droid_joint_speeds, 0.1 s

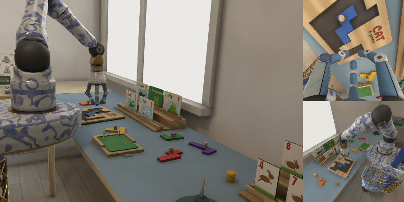R joints -78 44 -52 113 48 47 52, 399 257 828, 2 -1 -100, 60 -80 2, 26, tips 0 -21 146, 18 11 147, -18 10 146. Torso joints 495. Base. Camera -138 -970 1127, 56 80 -21, 82 -56 6

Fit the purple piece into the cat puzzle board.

[0.41, -0.29, -0.05, 0.57, 0.04, -0.34, -1.29, 0.82, 0.000, 0.000, 0.000, 0.000, 0.000, 0.000, 0.000, 0.000, 0.000, 0.007, 0.000, 0.000, 0.00]
